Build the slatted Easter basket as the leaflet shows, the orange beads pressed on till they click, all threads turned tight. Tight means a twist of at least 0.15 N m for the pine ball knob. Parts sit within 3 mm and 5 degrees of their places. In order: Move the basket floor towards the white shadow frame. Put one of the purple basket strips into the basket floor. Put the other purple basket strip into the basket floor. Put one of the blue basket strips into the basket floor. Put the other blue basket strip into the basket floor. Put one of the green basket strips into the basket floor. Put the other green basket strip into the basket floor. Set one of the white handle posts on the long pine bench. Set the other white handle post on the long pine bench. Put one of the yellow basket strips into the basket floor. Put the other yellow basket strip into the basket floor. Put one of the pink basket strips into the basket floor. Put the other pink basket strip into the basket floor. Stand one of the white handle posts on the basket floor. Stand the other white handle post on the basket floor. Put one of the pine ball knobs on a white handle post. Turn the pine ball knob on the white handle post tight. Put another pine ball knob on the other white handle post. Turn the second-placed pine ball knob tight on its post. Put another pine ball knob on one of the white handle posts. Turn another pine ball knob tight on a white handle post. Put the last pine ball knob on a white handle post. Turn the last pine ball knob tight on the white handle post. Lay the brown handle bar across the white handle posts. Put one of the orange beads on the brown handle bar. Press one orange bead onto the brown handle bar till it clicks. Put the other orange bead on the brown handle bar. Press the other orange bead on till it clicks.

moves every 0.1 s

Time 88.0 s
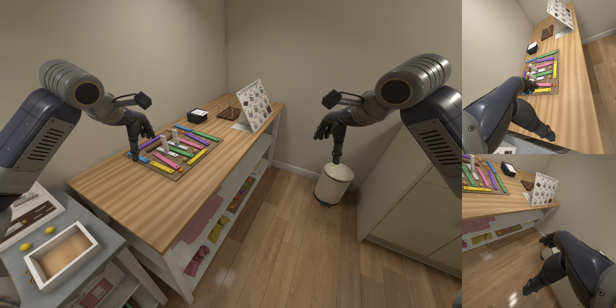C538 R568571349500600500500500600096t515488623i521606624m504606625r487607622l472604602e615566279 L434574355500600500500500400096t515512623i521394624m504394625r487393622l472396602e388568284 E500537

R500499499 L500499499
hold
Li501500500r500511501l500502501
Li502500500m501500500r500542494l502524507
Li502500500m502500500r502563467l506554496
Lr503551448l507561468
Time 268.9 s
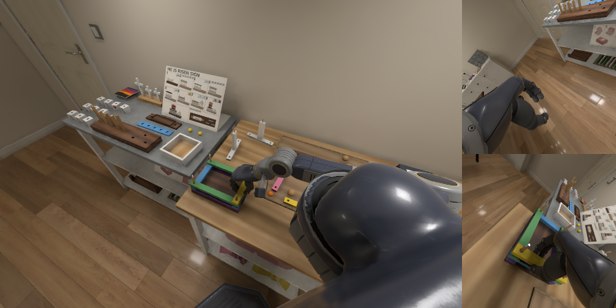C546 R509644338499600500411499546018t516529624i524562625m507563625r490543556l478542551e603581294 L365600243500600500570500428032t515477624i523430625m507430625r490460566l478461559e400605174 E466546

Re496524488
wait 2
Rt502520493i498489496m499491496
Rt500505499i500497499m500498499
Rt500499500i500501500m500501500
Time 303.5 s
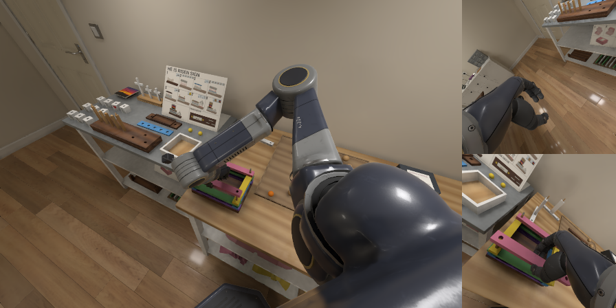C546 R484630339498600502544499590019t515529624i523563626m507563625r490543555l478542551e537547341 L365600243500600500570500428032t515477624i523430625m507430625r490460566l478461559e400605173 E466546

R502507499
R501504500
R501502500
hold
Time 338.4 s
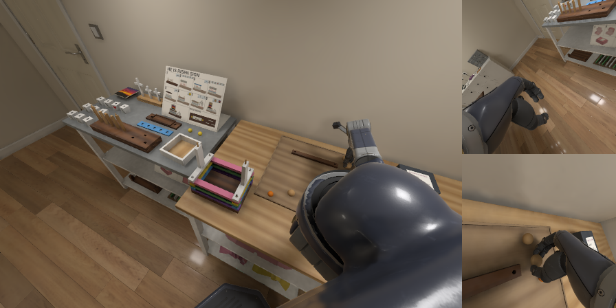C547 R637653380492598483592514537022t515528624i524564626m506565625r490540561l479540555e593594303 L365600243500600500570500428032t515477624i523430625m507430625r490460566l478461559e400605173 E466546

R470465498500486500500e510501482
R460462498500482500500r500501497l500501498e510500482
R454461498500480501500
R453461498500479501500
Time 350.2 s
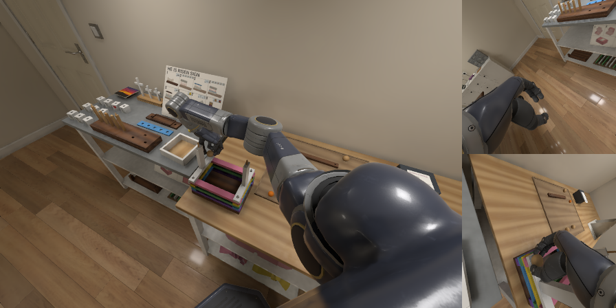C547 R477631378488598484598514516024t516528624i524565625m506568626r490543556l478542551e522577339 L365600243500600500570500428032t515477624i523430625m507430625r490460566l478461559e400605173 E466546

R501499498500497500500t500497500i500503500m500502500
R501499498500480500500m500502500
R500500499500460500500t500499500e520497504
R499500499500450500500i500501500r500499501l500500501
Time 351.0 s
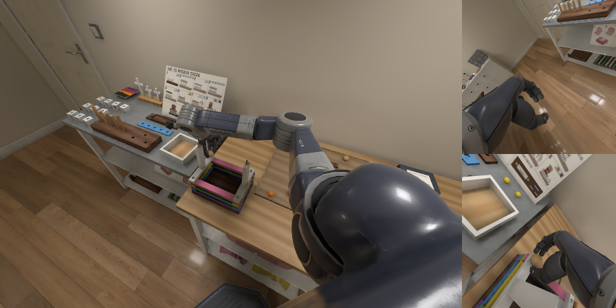C547 R477631377509598483528514595029t515525624i524568625m506570626r490542557l478541552e542575341 L365600243500600500570500428032t515477624i523430625m507430625r490460566l478461559e400605173 E466546

R500500498500447501500i500501500r500499506l500499503
R500499498500448501500e537498493
R501499498500448501500r500500503l500500502
R501499499500450501500r500500502e528498492
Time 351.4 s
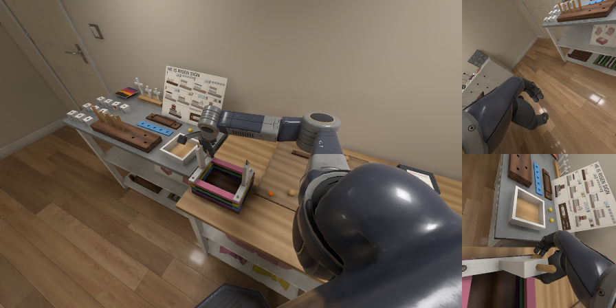C547 R477632377519598496443515581030t515525624i524569625m506569625r490541563l478540556e558573338 L365600243500600500570500428032t515477624i523430625m507430625r490460566l478461559e400605173 E466546

R501500499500453501500i499500500r500500502e521494494
R502499500499455501500l500500502
R502499500497457501500r500500502
R502499501495458501500
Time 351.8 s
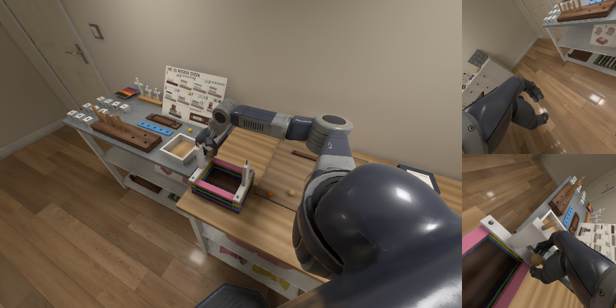C547 R477632377518598506405516527030t515525624i523569625m506569625r490541565l478540558e564573336 L365600243500600500570500428032t515477624i523430625m507430625r490460566l478461559e400605173 E466546

R502499502492458501500l501500501
R501500502489458500500
R500499500491470500500e471500509
R500499499496487500500l500499501
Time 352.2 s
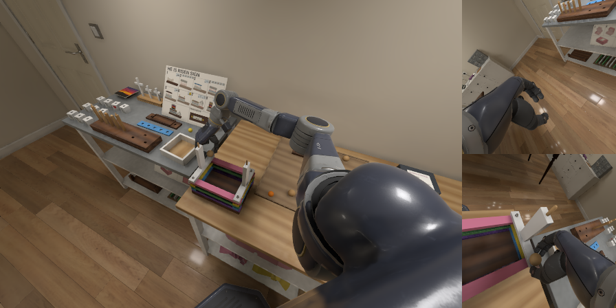C547 R477631377515599501404515476030t515525624i523569625m506569625r490541566l479540559e555576338 L365600243500600500570500428032t515477624i523430625m507430625r490460566l478461559e400605173 E466546

hold
hold
hold
hold
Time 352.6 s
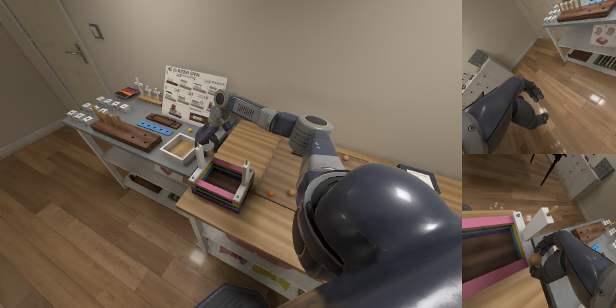C547 R477631377515599501404515475030t515525624i523569625m506569625r490541566l479539560e554576339 L365600243500600500570500428032t515477624i523430625m507430625r490460566l478461559e400605173 E466546

hold
R500499500
hold
Ri501500500
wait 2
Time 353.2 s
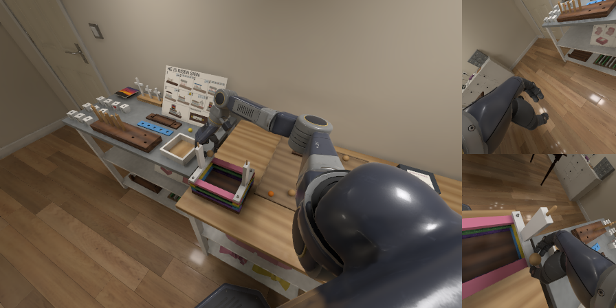C547 R477631378515599501404515475030t515525624i524569625m506569625r490541566l479539560e553576339 L365600243500600500570500428032t515477624i523430625m507430625r490460566l478461559e400605173 E466546

R501500498
R501500497i499500500
R501499496
R501499497
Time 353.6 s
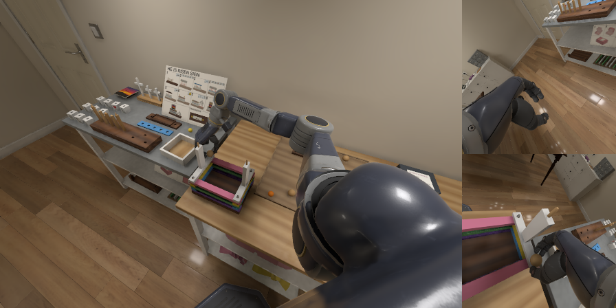C547 R477631377515599501404515475030t515525624i523569625m506569625r490541566l479539560e554576339 L365600243500600500570500428032t515477624i523430625m507430625r490460566l478461559e400605173 E466546

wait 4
R501499498
hold
hold
hold
Rt500505500i500495500m500495500
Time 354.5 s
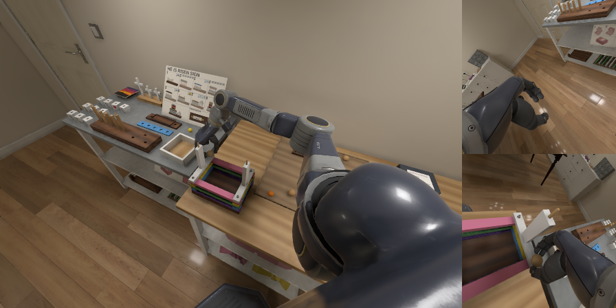C547 R477631376515599501404515475030t515525624i523569625m506569625r490541566l479539560e554576339 L365600243500600500570500428032t515477624i523430625m507430625r490460566l478461559e400605173 E466546

R501500499500501501500
Ri500495500m500495500
Rt500499500i500495500m500500499
Rt500503499i500499499m500498499
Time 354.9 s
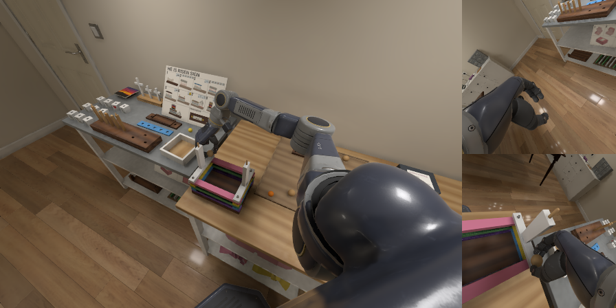C547 R477631376515599501404514476024t515527625i524565626m506567626r490541566l479539560e555576338 L365600243500600500570500428032t515477624i523430625m507430625r490460566l478461559e400605173 E466546

R501500499501503500500t500508498i500498499m500496498r500500499l500500499
R501500499505518500500t501510498i500498499m500495499r500500497l501500497
R501500498510533500500i499497499e528493492
R501499498510540500500t501508498r500500497l501501497
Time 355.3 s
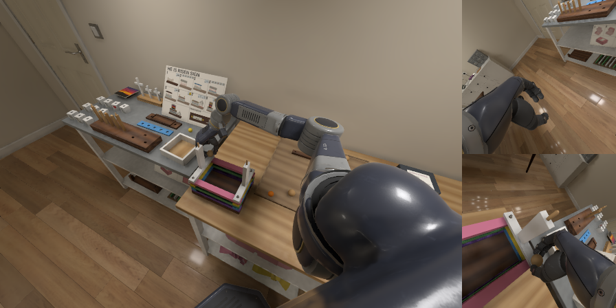C547 R477632376516599505401516503023t515528624i524565625m507567626r490541563l479539557e562575336 L365600243500600500570500428032t515477624i523430625m507430625r490460566l478461559e400605173 E466546

R500499498507541500500i499496499m499494498r500500497l501500497e512492497
R500500499504542500500t501508498m499493497l500500498
R500500500502544500500t501509498i500495499m500492497r500500497l500500498
R501499501501545500500l500500498
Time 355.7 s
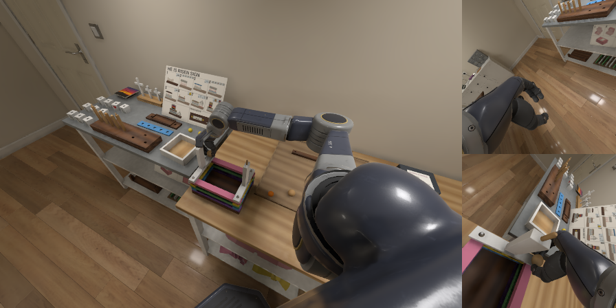C547 R477632376518598502418514555022t515529624i523564625m506567626r491540561l479539555e563572336 L365600243500600500570500428032t515477624i523430625m507430625r490460566l478461559e400605173 E466546

R501499501501548499500t501509498r499501497l500501498
R501500501500551499500m499491497l500501498e467499510
R501500501500553500500i499496499r500501498
R502499500500553499500e461502507
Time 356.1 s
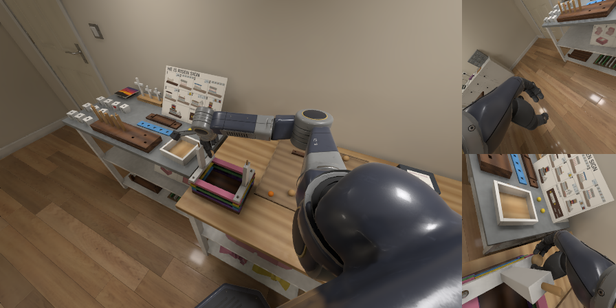C547 R477632376514598488486514598021t515530624i524564625m506567626r490541557l479540552e551572340 L365600243500600500570500428032t515477624i523430625m507430625r490460566l478461559e400605173 E466546

R502499500500553499500r500501499l500501499
R502500500500553499500e457503503
R503500499499553499500
R503499499499552499500
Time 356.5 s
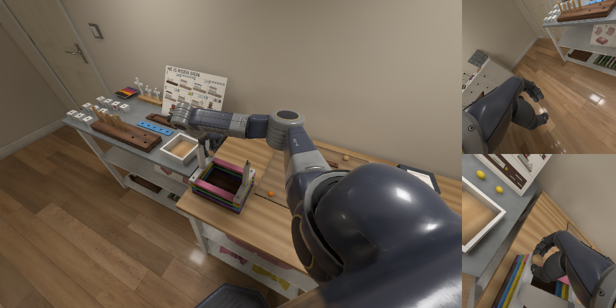C547 R477631377501598482561514578021t516530624i524564625m506567626r490542557l478541551e535574341 L365600243500600500570500428032t515477624i523430625m507430625r490460566l478461559e400605173 E466546

R502500498499535499500
hold
R501499497500502500500
hold
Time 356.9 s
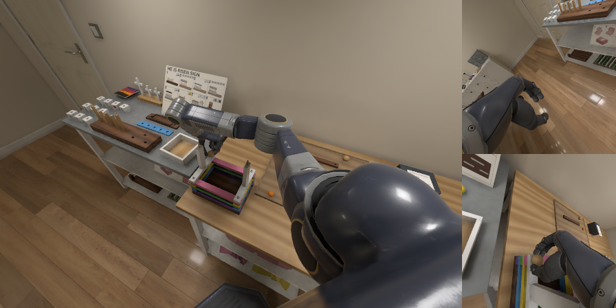C547 R477631377496598482583513555021t516529624i524564625m506567626r490542557l478541551e529576340 L365600243500600500570500428032t515477624i523430625m507430625r490460566l478461559e400605173 E466546

hold
Rt500508498m500493497r500501499
Rt500503499i500498499m500497499
Rt500499500i500501500m500501500r500499500
R501500497499495500500t500498500i500502500m500502500r500499501e502495501
R501500497500477500500t500497500i500503500m500503500
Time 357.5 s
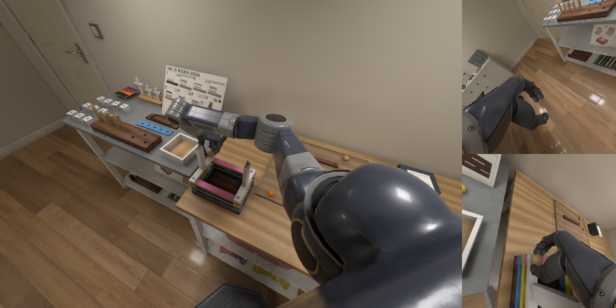C547 R477632376497598481581513557024t516528624i524566625m506569626r490542556l478541551e529575341 L365600243500600500570500428032t515477624i523430625m507430625r490460566l478461559e400605173 E466546

R501499498500458501500
R500499498500448501500m500501500e535495501
R500499498500446500500
R500500498500447500500e538494497
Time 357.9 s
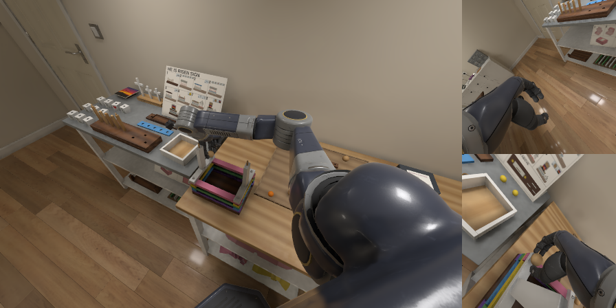C547 R477632376510598483523514596029t516526624i524568625m506571626r490542557l478541551e543573341 L365600243500600500570500428032t515477624i523430625m507430625r490460566l478461559e400605173 E466546

R500500498500447501500i499499500
R500499498500447501500i499500500m500499500r500500501l500499501e539497492
R500499498500447501500r500500502
R501499498500450501500l500500501e527496492
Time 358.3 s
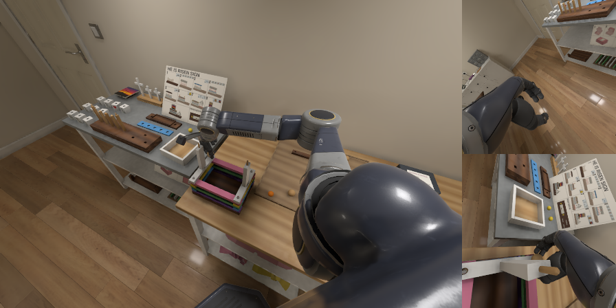C547 R477632376518598494454514588029t516526624i523568625m506570626r490542557l478541552e559572338 L365600243500600500570500428032t515477624i523430625m507430625r490460566l478461559e400605173 E466546

R501499498499454501500t499499500i500501500r500500502l500500502
R502499500498457501500l501499505e512502495
R501499501496459502500r500500502
R501499501495461502500r500500502l501499504
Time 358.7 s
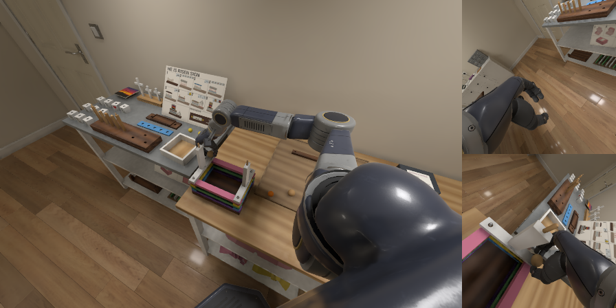C547 R477632376517598505406515531029t515525624i523569625m506570626r490542560l479540556e565572336 L365600243500600500570500428032t515477624i523430625m507430625r490460566l478461559e400605173 E466546

R502500501492460500500
R501500502488458499500m500499499r500500502l500500502
R499499500489466500500e464502510
R499499499495484501500r500500502l500500502
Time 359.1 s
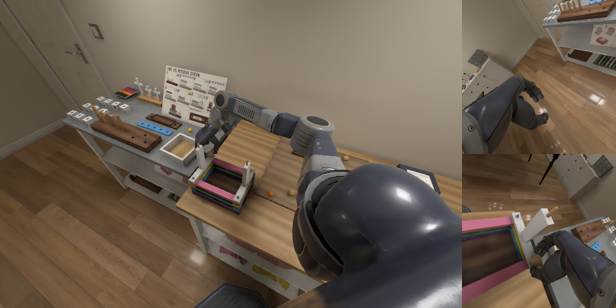C547 R477632376515599499405515473029t515525624i523569625m506569625r490542563l479539558e553576339 L365600243500600500570500428032t515477624i523430625m507430625r490460566l478461559e400605173 E466546

R501498499499496500500r500500502
hold
Rr500499501
Rt500504500i500496500m500496500r500499502
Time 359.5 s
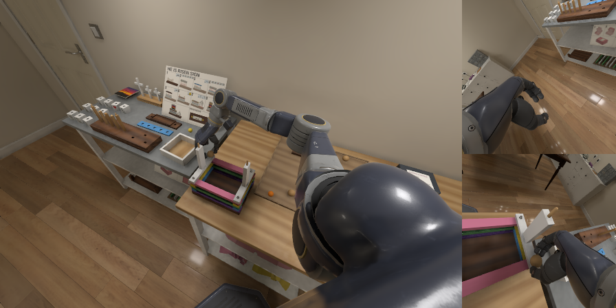C547 R477631376515599499406514469030t515524624i523569625m506569625r490542564l479539560e552576339 L365600243500600500570500428032t515477624i523430625m507430625r490460566l478461559e400605173 E466546

R502501499
Rt500501500i500496500m500496500
R502500499501501500500t500498500i500496500m500501500
Rt500503499i500499499m500498499
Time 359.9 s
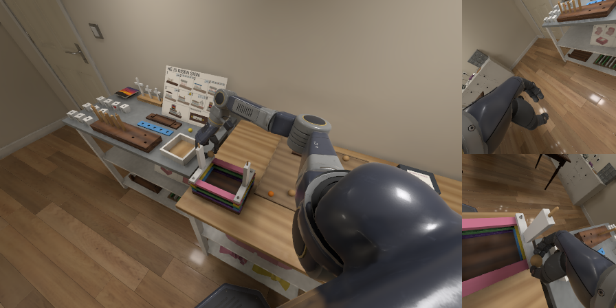C547 R478632376515599499406514470026t515525624i524565625m506566625r490541566l479539560e553576339 L365600243500600500570500428032t515477624i523430625m507430625r490460566l478461559e400605173 E466546

Rt501509499i500497499m500496499r500500498l500500498
R502500499503510500500t501512497i499496498m500494498r500500497l501500497
R502500499509527500500t501507499i499497499m500496499e527497493
R501500498512538501500r500500497l501501497
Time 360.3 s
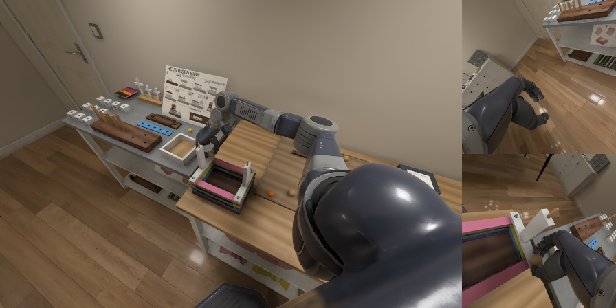C547 R478632376516599503402516490023t515528624i524566625m506566625r490540564l479539557e559575337 L365600243500600500570500428032t515477624i523430625m507430625r490460566l478461559e400605173 E466546

R501499498510540501500t501507499i499496500r500500497
R500499498507540500500t501508498i500495499m500495498l500500498
R500500499504541500500t502508498i499494499m500493498r500500497l500500498
R500500500502542500500l500500498
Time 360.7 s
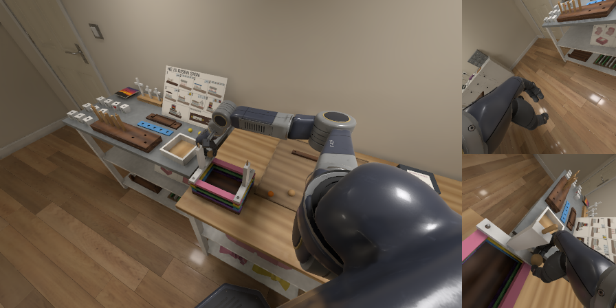C547 R478632376518598503414514550023t514528624i524565625m507566625r491540560l479540555e565571336 L365600243500600500570500428032t515477624i523430625m507430625r490460566l478461559e400605173 E466546

R500499501501543499500r499500497l500501498
R500500501500548499500l500501498e475497509
R501500501500553499500
R501500501501554499500t503509498m499494497r500501499l500501498e460499510
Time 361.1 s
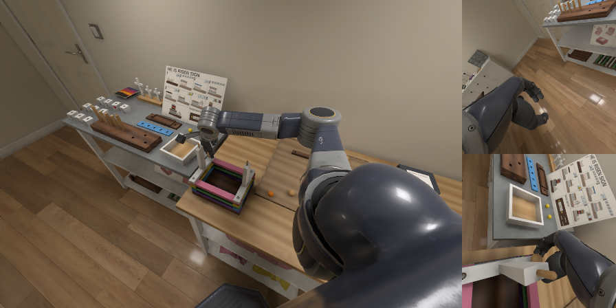C547 R477632376516598490468515594023t514528624i523566625m507566626r490540558l478541552e555570339 L365600243500600500570500428032t515477624i523430625m507430625r490460566l478461559e400605173 E466546

R501500501501555499500
R501499501500555499500
R501500501499555499500m500495498r500501499e457506502
R502500501499555499500
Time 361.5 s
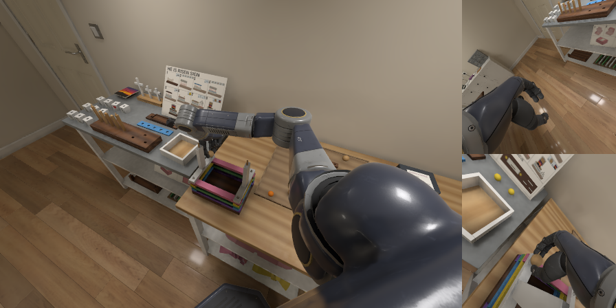C547 R477632377504598481547515587023t514528624i523565625m506565625r490541557l478542551e538571342 L365600243500600500570500428032t515477624i523430625m507430625r490460566l478461559e400605173 E466546

R502499501500555499500
R501499500500555499500e462504496
R501500500499552499500
R501500499499534500500
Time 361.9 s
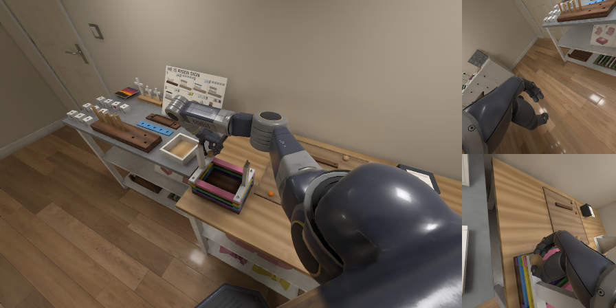C546 R477632377490598484596514525023t514528624i523565625m506566625r490542556l478542551e524574340 L365600243500600500570500428032t515477624i523430625m507430625r490460566l478461559e400605173 E466546

hold
hold
Rt502508498i500496499m500496498r500501500
Rt501503500i500499500m500498500
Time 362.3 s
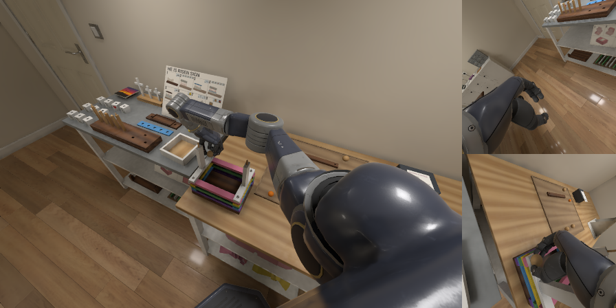C547 R477632377488598484598514515023t515528624i523565625m506566625r490542556l478542551e522575340 L365600243500600500570500428032t515477624i523430625m507430625r490460566l478461559e400605173 E466546

R500499499t500499500i500501500m500501500r500499500
R500499499500496500500t500498500i499502500m500502500r500499500
R500500499500477500500t500498500m500502500
R499500499500457500500t500498500i500501500e521495504
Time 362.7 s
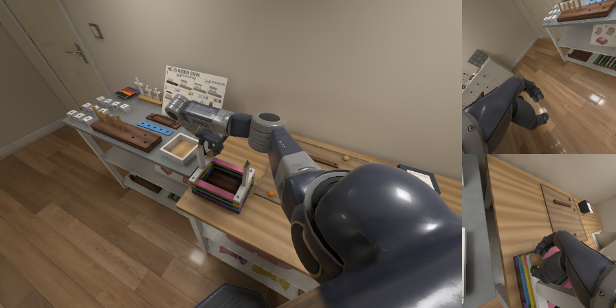C547 R477632377491598483595514529027t514526624i523568626m506568625r490542556l478542551e524574340 L365600243500600500570500428032t515477624i523430625m507430625r490460566l478461559e400605173 E466546

R499499498501448500500
R500499498501447500500
R500499498500446500500e534492502
R500500498500446500500
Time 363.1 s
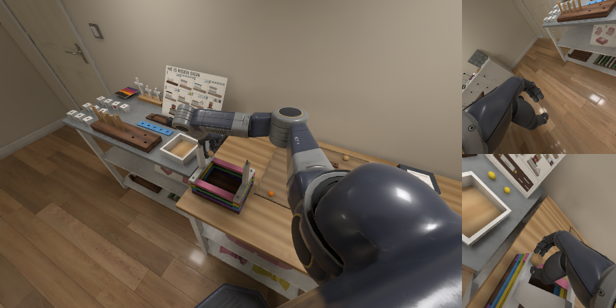C547 R477632376508598483535514593029t514525624i523569626m506569626r490542556l478542551e538571342 L365600243500600500570500428032t515477624i523430625m507430625r490460566l478461559e400605173 E466546

R501500497500446501500e540494497
R501499497499446501500
R501499497500446501500m500500499e538498492
R501500497500447501500
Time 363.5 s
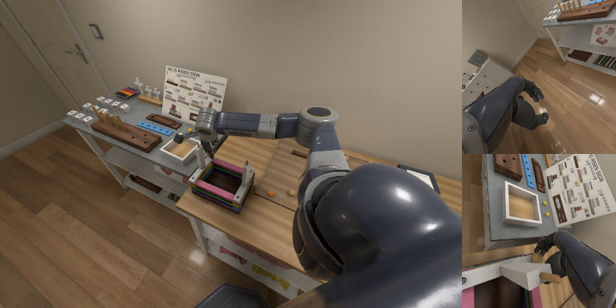C547 R477632376518598494455514588030t514525624i523569626m506570625r490542556l478542551e555570339 L365600243500600500570500428032t515477624i523430625m507430625r490460566l478461559e400605173 E466546

R501499497500451501500i499498499m500499499e527497492
R501499497499455501500e519495494
R502499498498458501500
R502499499497460501500i500499500m500498500
